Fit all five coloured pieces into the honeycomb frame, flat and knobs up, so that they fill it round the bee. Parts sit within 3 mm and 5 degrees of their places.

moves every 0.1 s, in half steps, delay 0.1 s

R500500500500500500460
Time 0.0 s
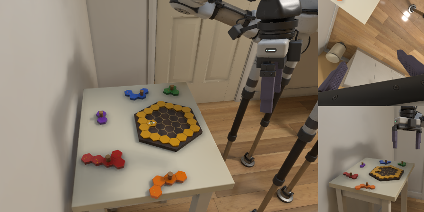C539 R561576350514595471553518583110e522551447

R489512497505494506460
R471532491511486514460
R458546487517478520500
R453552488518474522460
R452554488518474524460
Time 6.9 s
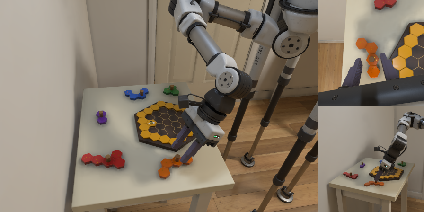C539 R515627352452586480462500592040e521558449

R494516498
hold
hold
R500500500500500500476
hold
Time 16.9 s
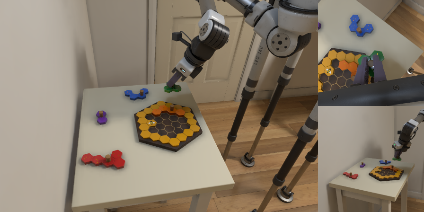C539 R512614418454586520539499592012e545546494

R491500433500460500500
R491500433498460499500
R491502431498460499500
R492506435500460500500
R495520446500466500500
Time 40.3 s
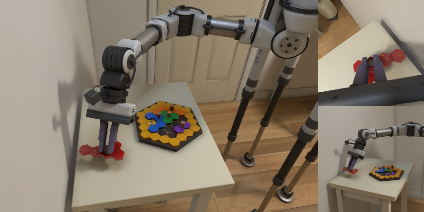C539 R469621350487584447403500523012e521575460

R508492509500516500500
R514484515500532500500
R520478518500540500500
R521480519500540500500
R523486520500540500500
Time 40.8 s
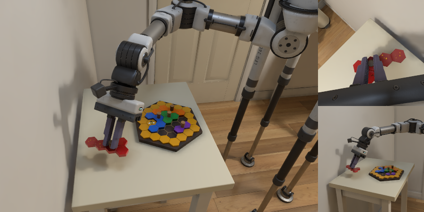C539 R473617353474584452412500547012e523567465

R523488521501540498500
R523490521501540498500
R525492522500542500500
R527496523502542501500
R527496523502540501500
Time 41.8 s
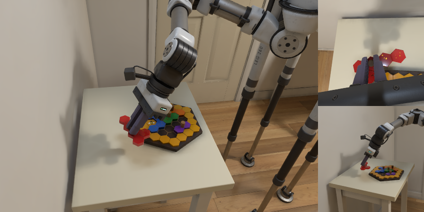C539 R485614364449583479462500592012e526552465

R527500523502542501500
R527500523502540501500
R526500524501540498500
R527500523501540498500e494498477
R527500523502540501500e487520480
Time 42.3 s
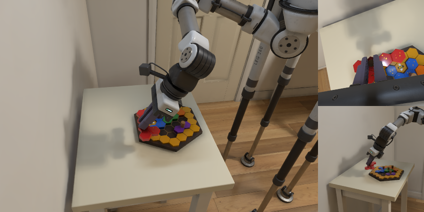C539 R492614370445584500501500600012e525548459

R529500521502540501500e486524477
R529500523500542500500
R527498523500542500500
R527500523500540500500e501482475
R529500523502540499500e501480475
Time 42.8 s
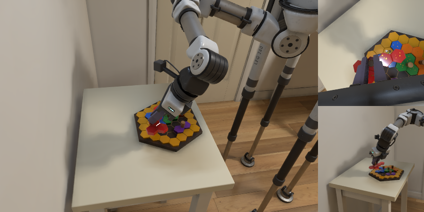C539 R499614376448584518533500594012e524551455

R529500523502540499500e500486479
R529500521500540500500e497500480
R527502521500542500500
R529504521500542500500
R527510521501540498500
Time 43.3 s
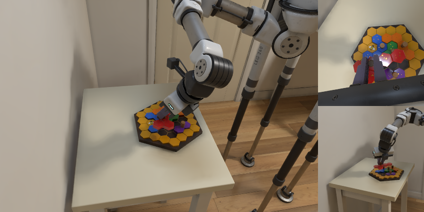C539 R506614381459584536565500576012e523549450

R521520519500532500500e500498487
R517528513500526500500e498502487
R510534507e497508491
R504534501501506498500
R500522500
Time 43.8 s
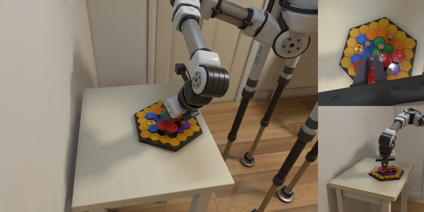C539 R510621385468584544580500560012e523550447

R500508500500500500500
hold
hold
R502502501
R502508499498498501500
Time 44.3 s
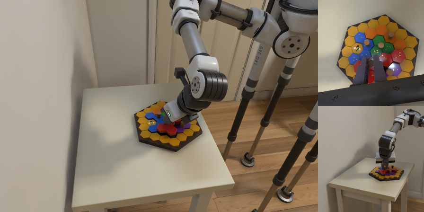C539 R510623385468584544580499559012e522552446

R502512499
R502514501
R500516500
R500514500
R500510500
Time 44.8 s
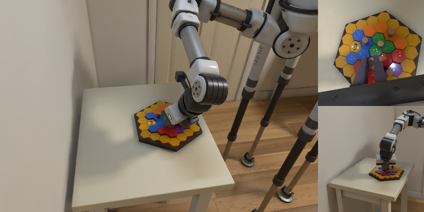C539 R511626385467584543580501560012e522553446

R500504500
hold
hold
R500502500500500500514
hold
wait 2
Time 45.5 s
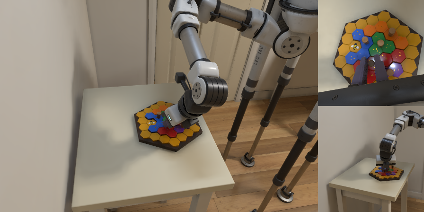C539 R511627385467584543580501560024e522553446

hold
hold
R500490500
R500470500
R506444500500500500540
R517422499500500500540
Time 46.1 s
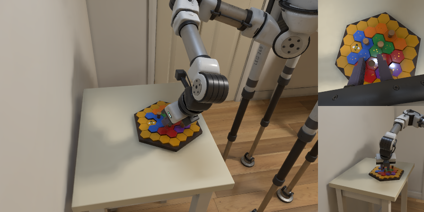C539 R511621385467584543580501560026e523550447

R533414495500500500540
R550416492500500500540
R559428492500500500540
R558444494502502501540
R543464496502502499527
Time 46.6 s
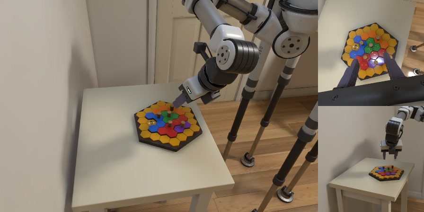C539 R523602383466584543580501560067e527539446

R520484497
hold
R500502500500500500500
R500500500
hold
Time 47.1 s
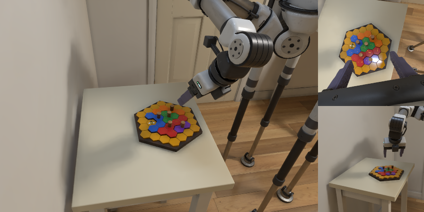C539 R526600383467584544580500560080e527538445

hold
hold
hold
hold
hold
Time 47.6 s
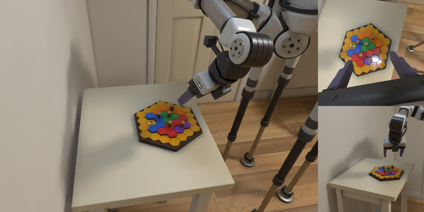C539 R526600383467584544580500560080e527538445

hold
hold
hold
hold
hold
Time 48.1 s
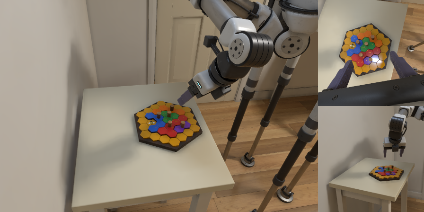C539 R526600383467584544580500560080e527538445

done
